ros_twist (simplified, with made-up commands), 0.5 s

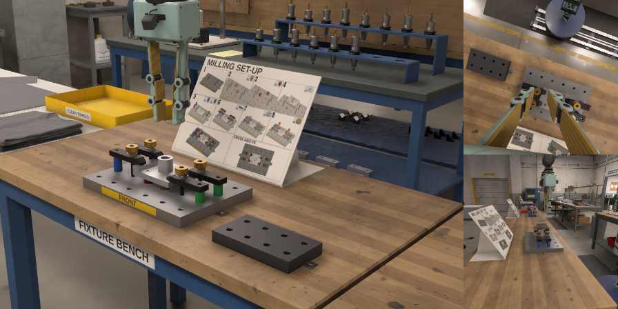R 779 -54 1085, 0 0 -100, -19 98 0, 38. Camera -124 -1056 1436, 70 63 -32, 67 -74 1

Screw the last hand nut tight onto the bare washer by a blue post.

finished: true
